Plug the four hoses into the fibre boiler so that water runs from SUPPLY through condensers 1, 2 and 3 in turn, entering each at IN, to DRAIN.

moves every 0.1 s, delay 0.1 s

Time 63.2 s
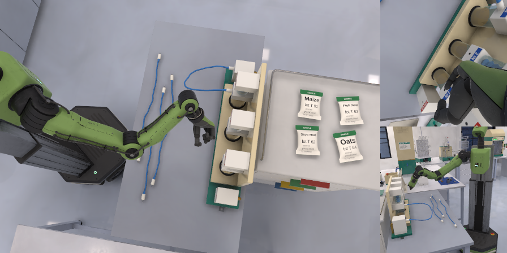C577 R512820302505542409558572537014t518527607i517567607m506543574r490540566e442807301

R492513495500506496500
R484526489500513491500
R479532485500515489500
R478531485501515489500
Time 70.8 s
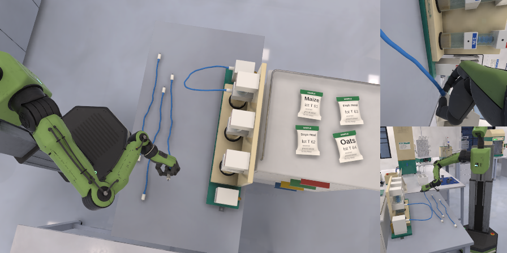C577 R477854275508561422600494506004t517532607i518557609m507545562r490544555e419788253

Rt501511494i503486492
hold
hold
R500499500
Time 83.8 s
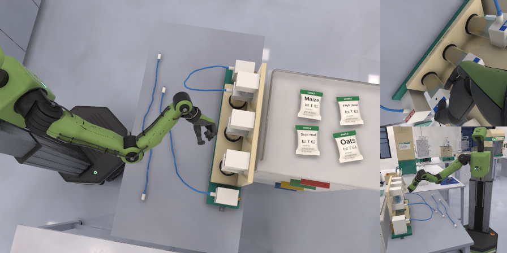C577 R516826306524539411561565545014t517526607i517568608m507543574r490540566e440818298

hold
B500500499
B500500489
B500500473
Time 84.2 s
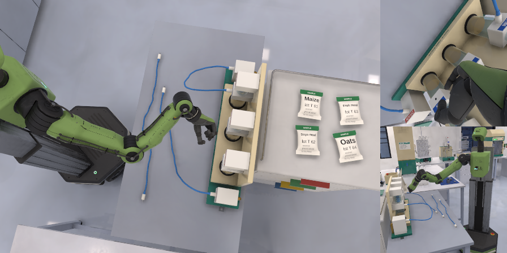C577 R517826306523540411561565545014t517526607i517568608m507543574r490540566e441817298

R499500498 B500500460
B500500460
R500500499 B500500474
hold
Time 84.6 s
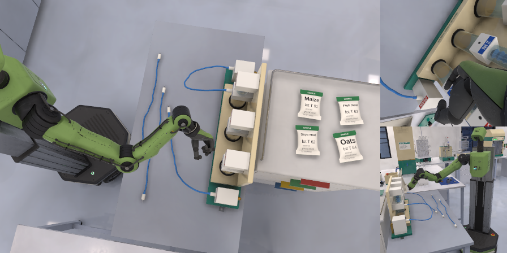C577 R512826288515539409565566539014t517526607i517568608m507543574r490540566e436818288

R500500503
hold
hold
hold
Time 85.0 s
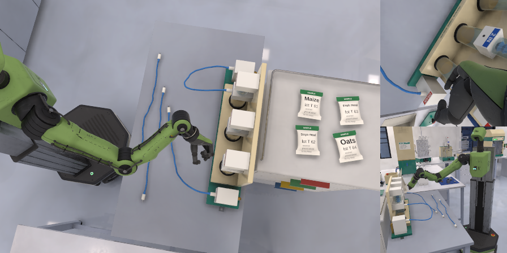C577 R512826285513539409565566538014t517526607i517568608m507543574r490540566e435818286

hold
hold
R489513492500507496500
R478527484501513493500
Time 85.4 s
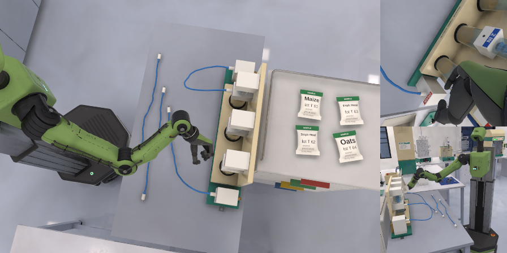C577 R512826285513539409565566538014t517526607i517568608m507543574r490540566e435818286

R472532480501515491500
R471530480501515490500
R470530481501515489500
R469529481501514489500
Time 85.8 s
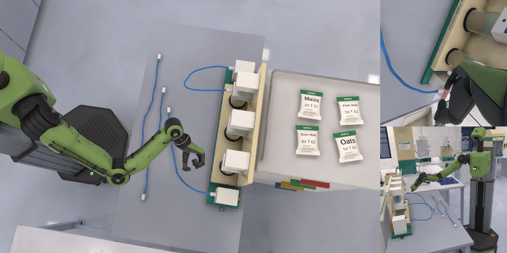C577 R500839278500540408579556524014t517526607i517568608m507543574r490540566e426821275

R468528482502513488500
R467526482502513488500
R466524482502512488500
R466523483502511487500
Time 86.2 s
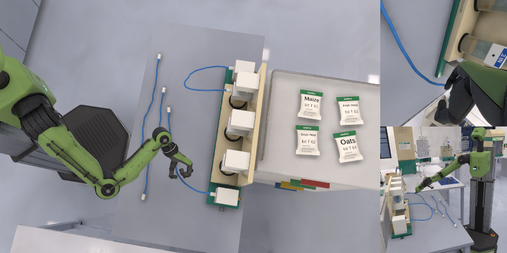C577 R486851270489542410591540508014t517526607i517568608m507543574r490540566e416820262

R465521485503510487500
R464520486504509488500
R464518486504508488500
R464516487504508489500
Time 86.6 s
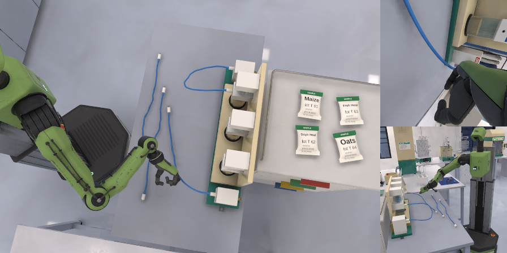C577 R471860263485548414597522495014t517526607i517568608m507543574r490540566e407814251

R464515488505507489500
R463514489506507490500
R463512490506507491500
R466510492506506492500
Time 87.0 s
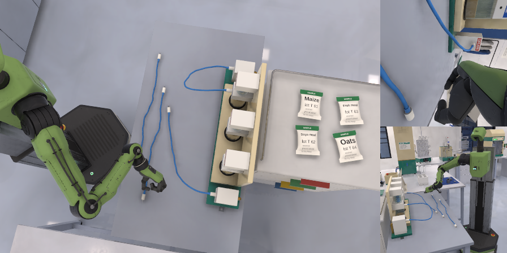C577 R455867257485557419599507487014t517526607i517568608m507543574r490540566e402804243

R478506495504504495500
hold
hold
hold
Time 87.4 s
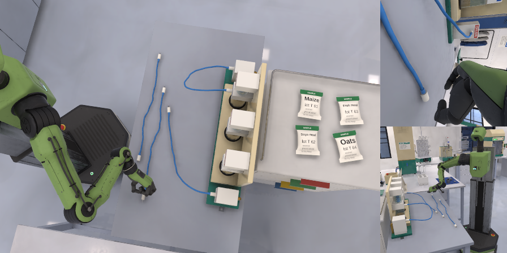C577 R445870255486563423598500481014t517526607i517568608m507543574r490540566e401798240

R499513498505500499500
R498525495510500498500
R498526494510500498500
R499521496509500499500
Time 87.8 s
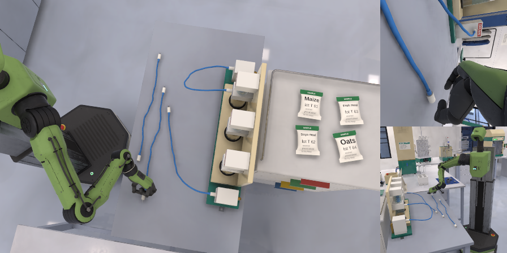C577 R445875254486568428598500481014t517526607i517568608m507543574r490540566e399799240

R499517497508500499500
R499512498506500499500
R500506499
hold
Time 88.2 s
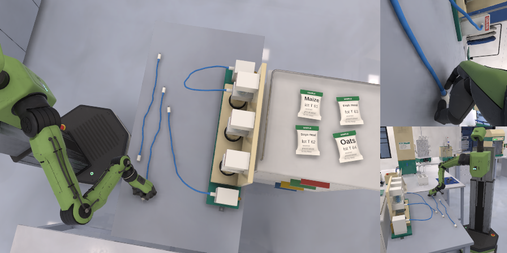C577 R445883253487576436598500481014t517526607i517568608m507543574r490540566e398798239

Rt501500500
Rt501504500i501495500
hold
Rt501504500
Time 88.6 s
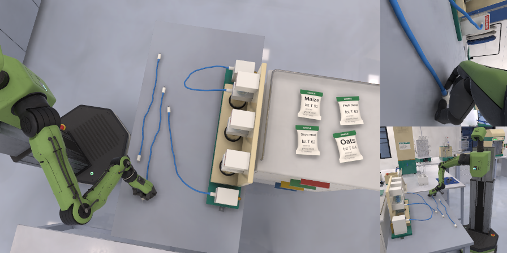C577 R445883253488576436598500481012t517528606i517567608m507543574r490540566e398798239

Rt501503500i501495500
Ri501495500
Rt501499500
Rt500496500i500495500
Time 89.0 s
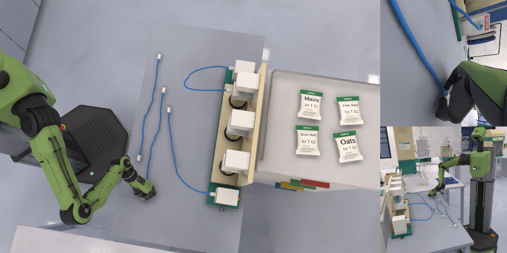C577 R445883253488576437598500481007t517531606i518564608m507543574r490540566e398798239

hold
Ri500495500
hold
Ri501495500
hold
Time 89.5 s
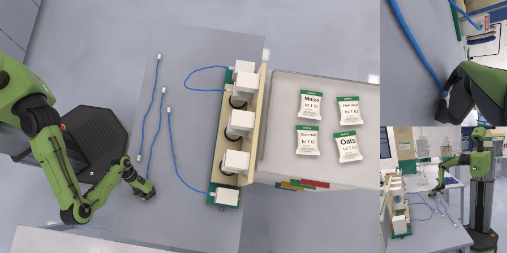C577 R445883253488576437598500481010t517527606i518561607m507543574r490540566e398798239

Ri500499500
Rt501507497i501494497m500500499r500500499
Rt502514494i503488493m500500497r500500497
Rt502518492i503484491
Rm500500497r500500497
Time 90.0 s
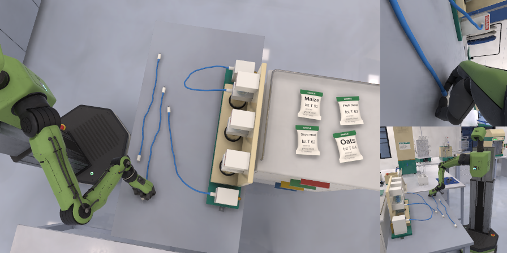C577 R445883253488576437598500481005t518531605i520559606m507543572r490540564e398798239

Rt502516493i502484492m500500497r500500497
Rm500500497
Rm500500497r500500497
Rm500500497r500501497
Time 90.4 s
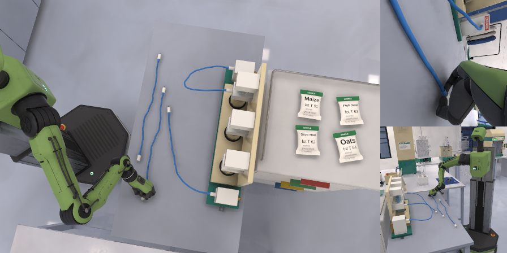C577 R445883253488576437598500481004t517533606i518559607m507543568r490540561e398798239

R502499499500499499500t503519489i505480487m500500497
R507493500500498497500t503520488i505479486m500500497r500501497
R511488501499498496500t503522487i505477485m500501498r500501498
R513485504499497495500t501519489i504481488m500501498r500501498
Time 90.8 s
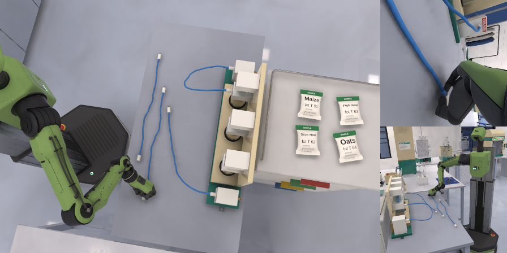C577 R447881253491577437598497483003t519533607i518559608m507543564r490542557e400795239

R513483508500496494500t500515492i503484491m500501498r500501498
R514483512501495494500t499510494i502488493m500501498
R515483516501494495500r500501499
R516484521502492496500t500510494
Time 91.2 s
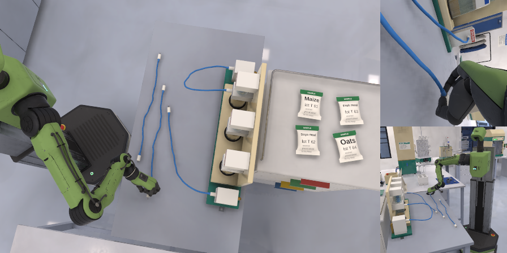C577 R453875257502578437599489489004t518533607i518558608m507545562r490543555e410786241

R518485525499490500500
R521486526494490506500
R524487526491490509500t501512493i503487492m500500501r500500501
R527487525490489510500t501514492i504485491
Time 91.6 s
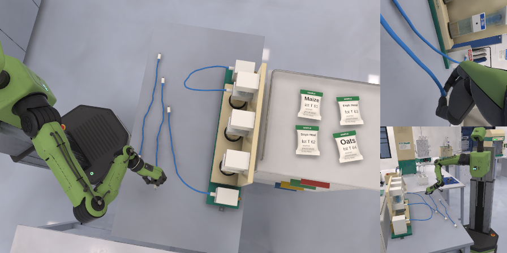C577 R462868268508575434600493503004t518533607i518558608m507545562r490543555e413786243

R529486525489488510500t501516490i504483488
R529485525489488510500t501518489i504481487
R527484524489489511500t502521487i505479485
R524484521489489511500t502523485i505478483
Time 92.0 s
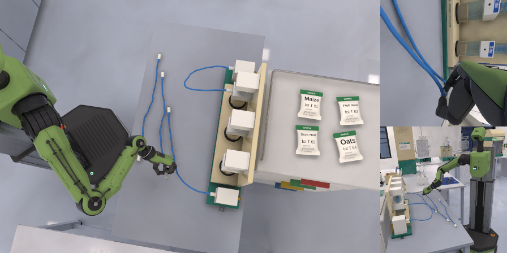C577 R474862278508565424598510520004t518533607i518558608m507545563r490543556e406809247

R522485519490489511500
R521485517490489511500
R519485515490489512500
R518486514490489512500
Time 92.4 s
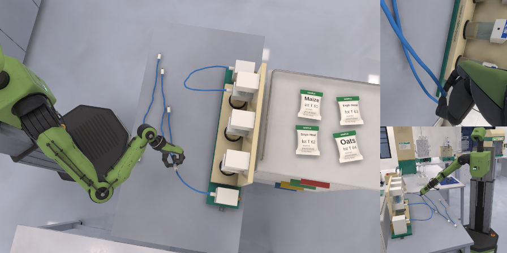C577 R484855286511555417590530531004t518533607i519558608m507545563r490543556e410822260

R517486513491489512500
R516487513491488512500
R515488512492488512500
R514488509492488512500
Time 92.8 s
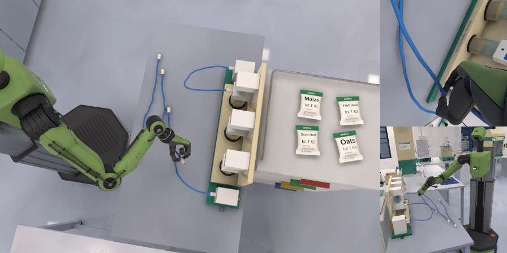C577 R491849291516546413576551540004t518533607i519558608m507545563r490543556e416828272

R514488507491488511500
R513490506492488511500
R512491505492488512500t501521486i505479484
R512492503492488512500t500516490i504482488m500500499r500500499
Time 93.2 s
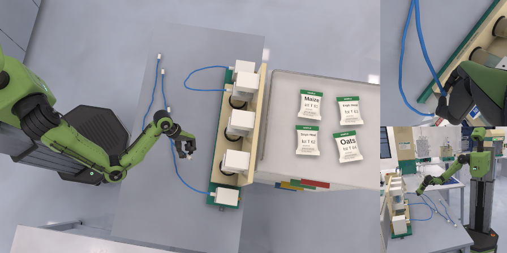C577 R497844294524538411559568545004t518533607i519558608m507545563r490543556e422829280

R512493501491489512500t500512493i503486491m500501498
R511494499492489512500t499510494i503488492m500500499
R510496498492488512500
R510497497491488512500
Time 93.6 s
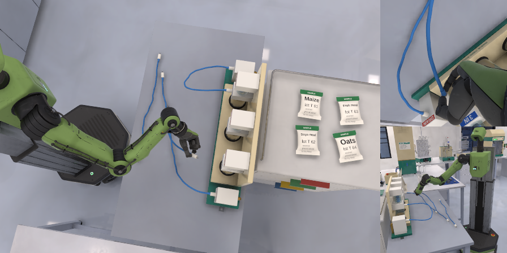C577 R503841294532532411537582543004t518533607i521558608m507546561r490543555e426828286

R510498495492489512500
R510499493492489512500t502509497i497490495m500500501r500500501
R514500492493489512500
R521500490494490511500
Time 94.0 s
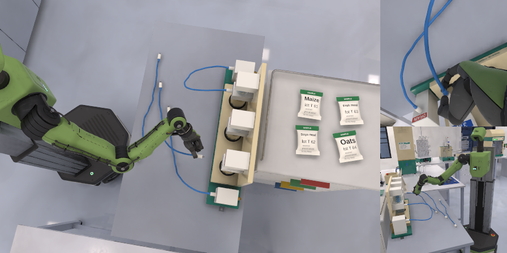C577 R508841292542528414514592537001t516535605i522556608m507545562r490543555e429826290

R527500491498493507500
R529500494501497503500t503510495i501487492
R522500497503499500500t503513493i502485490
R510499500t503515492i502483489
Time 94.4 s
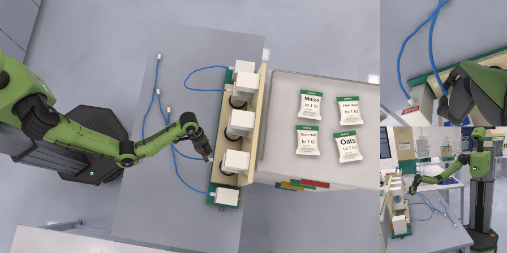C577 R519841288546531417503593536002t517534606i520557608m507545562r490543556e435822294

R502499501t503514492i503484489
Rt502509495i502488492m500500499r500500499
Rt501509496i502489493
hold
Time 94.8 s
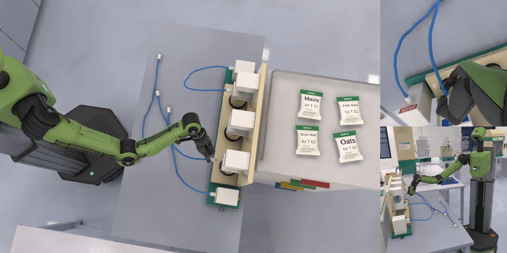C577 R520841288546531417504593537002t518534606i520556608m507545562r490543555e437820295

Rt501509496m500500501
R500500501
hold
hold
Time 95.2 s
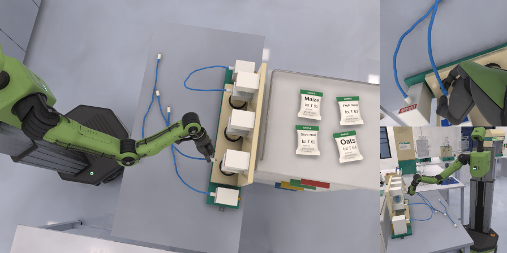C577 R520841288546531417504593537002t518534606i521556608m507545562r490543555e437820295

hold
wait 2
R505499498500499498500
R510499496500499497500
R511499496501499497500
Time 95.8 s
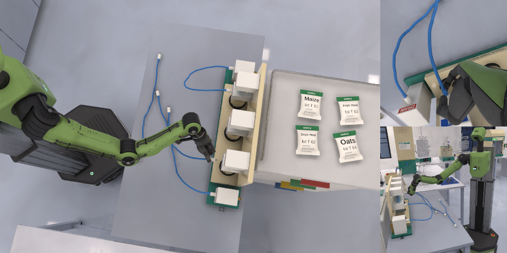C577 R521841288547530417505593537002t518534606i521556608m507545563r490543555e437820295

R510500498501499497500
R508500499
R507500499501500500500
R507499499501500500500
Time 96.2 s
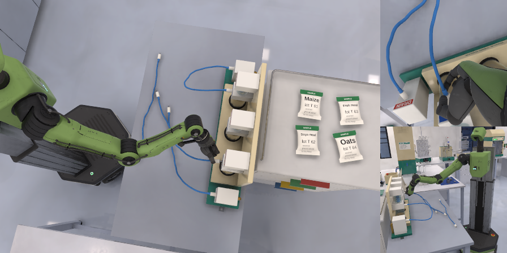C577 R526841287549530418508592538002t518534606i521556608m507545563r490543555e438819296

R507499499t501510496i501487492r500500501
Rt500512494i501485490
Rt500514493i502484489
Rt500517492i504482488
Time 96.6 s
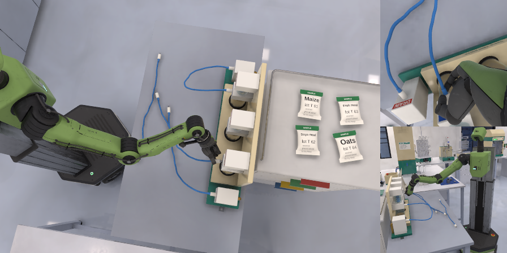C577 R527841287549531418508592539002t520534605i519556607m507545563r490543555e439818297

Rt500519490i504481486
Rt500520489i504479485
Ri505479485
R504499499500500501500
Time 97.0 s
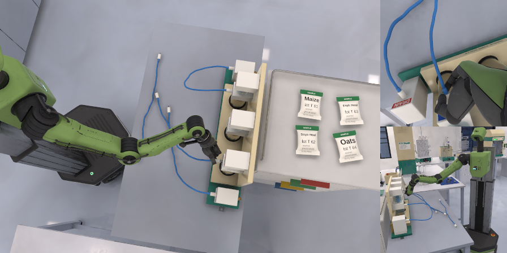C577 R527841287549530419508592539000t521535605i519556607m507545563r490543556e439818297

R504497499499498506500
R505496498498495511500
R507496498499496509500
R508498498
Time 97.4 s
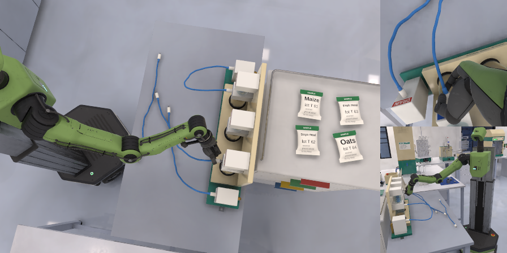C577 R527840286549533420499593537000t522536604i519556607m507545563r490543556e440816299

R508497498t498520489i504480487
R506499498501500500500
R501501500t498516491i503485490
Rt498512494i503487493
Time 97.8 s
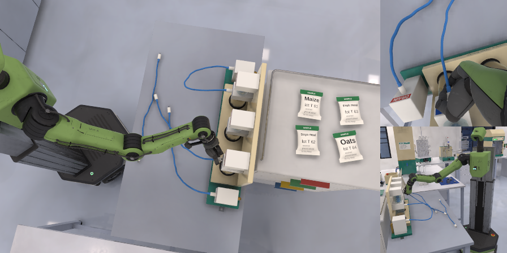C577 R530840286550535421496592538000t522541603i520550605m507546562r490543556e442814300

Rt498513493i503486492
hold
R500500500t498514491i503486490
hold
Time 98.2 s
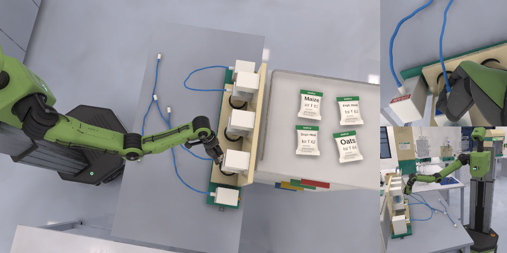C577 R530840286550535421496592538000t522541605i519550607m507545562r490543556e442814300

Ri503485490
hold
Rt498515491
Ri503485489
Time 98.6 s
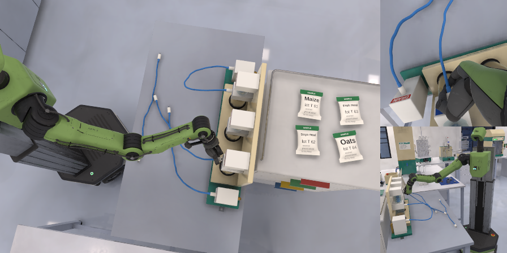C577 R530840286550535421496592538000t522541605i520550607m507545562r490543556e442814300

hold
Rt498512493i503488491
Rt497510494i502489492
hold
R499500500
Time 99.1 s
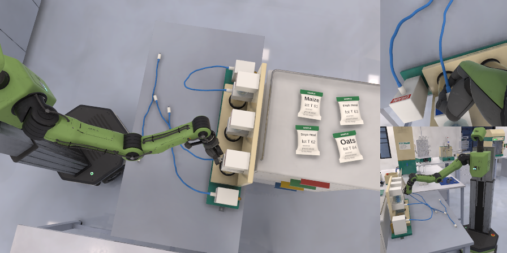C577 R530840286549535421495592538000t522541606i519550608m507545562r490543556e442814300

R492501501499502499500
R484502502499504498500
R481505502500507494500
R482508500502510490500
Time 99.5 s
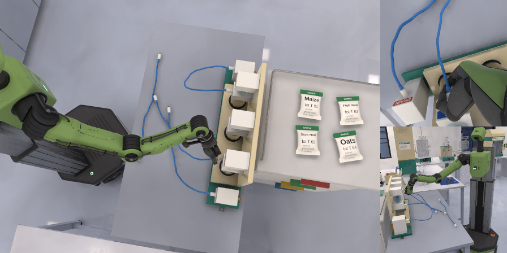C577 R526840286548534419498593537000t522541606i520550608m507545562r490543556e440816298

R487511498504512487500t498513492i503486490
R492512497506512486500t498516490i503484488
R496512498507511486500
R497512499507510486500t498512493i503488491m500500499r500500499
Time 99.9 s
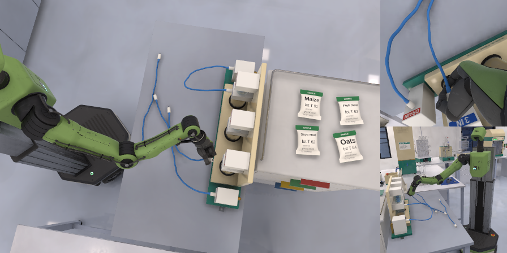C577 R520845286540530413521589541000t522541606i519550608m507545562r490543556e435822293

R497512499508510486500t498510494i503489492
R498511500509510487500
R498511501510509487500t498511493i503488491m500500501
R498512502510509486500t498512493r500500501
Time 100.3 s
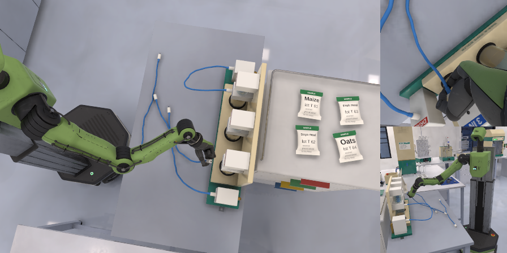C577 R519850285533533412544577545000t521541606i519550608m507545561r490543555e430825288

R497512502511509487500t498512492i503487490
R497512503511508487500t498511493i502490492m500499502
R496512504512508488500t498513492i502489491r500499501
R496512505513507488500t499515491i503487490m500499502r500499501
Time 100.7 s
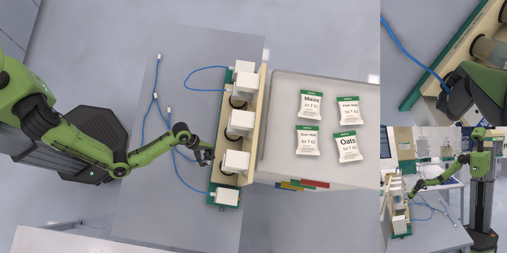C577 R518855286529541413564559549000t521541606i519550608m507545562r490543556e426827284

R496512506513507488500t500521485i505479482
R495512507514507489500t499519486i504481484m500501500
R495512507515507490500t500521484i505479482r500501499
R495512508515506490500t500518487i505482485m500501499
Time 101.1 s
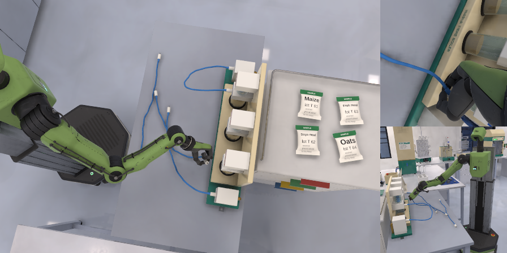C577 R516861288527553420578536551000t521542606i519550608m507545564r490542557e422828279

R495513508515505491500t499514491i504485489m500500498r500501498
R494515509516505492500t499514490i504485488m500500499r500500499
R494518508515504493500t499515490i504484488
R495520507513503495500t498508495i502493494m500500501r500500501
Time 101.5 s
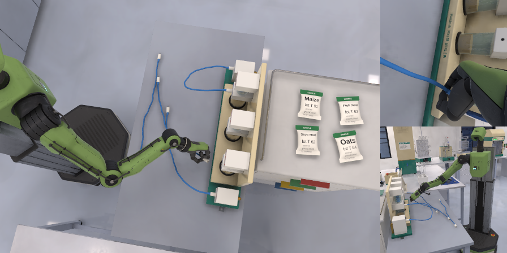C577 R514867292529566431586514549000t521542606i519550608m507545562r490543555e417829275

R496519506511502497500m500499502
R497518504508502499500t499512492i503487490r500500501
R498517502505501500500t499514490i504484488m500500501
R499516502503500500500t500516489i504482487m500500499
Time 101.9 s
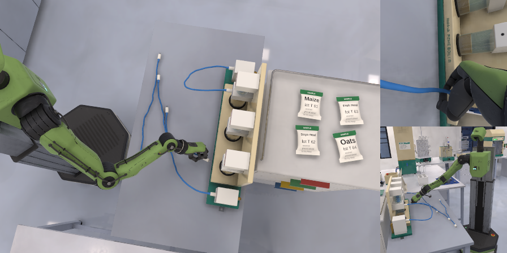C577 R512875295530575441588501547000t521542606i519551608m507545563r490543556e414831274

R498515501502499501500t500518487i505480485
R498512501t500520485i505479483
R499508501t501522483i506478481
R500503501501500500500
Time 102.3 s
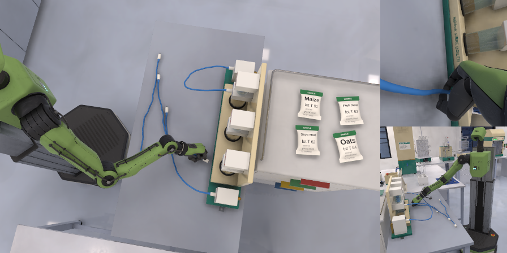C577 R511882295530577444588501548000t521542606i519550608m507545563r490543556e412833275

hold
R500500500
hold
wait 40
R495500496501503501500
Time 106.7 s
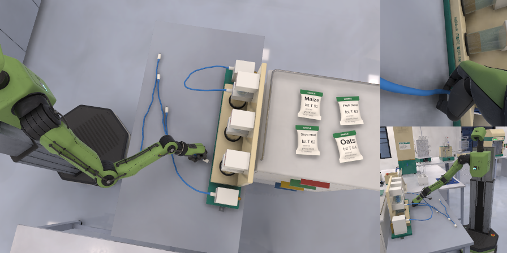C577 R511883295530578445588500548000t521542606i519550608m507545563r490543556e412833275

R490501493502507501500
R488501492503508502500
R488501492503508501500
R488501492502508501500
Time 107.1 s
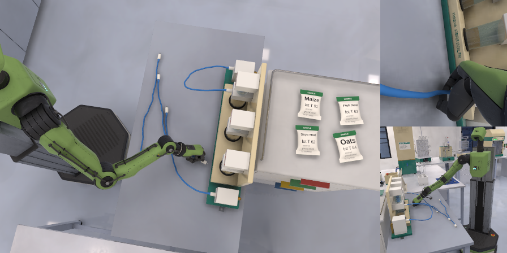C577 R508883294524580445591500541000t521542606i519550608m507545563r490543556e411833273

R488500492502508501500
R488500492502508501500
R490500493502508501500
R494500496t500518487i505481485m500501500r500500499
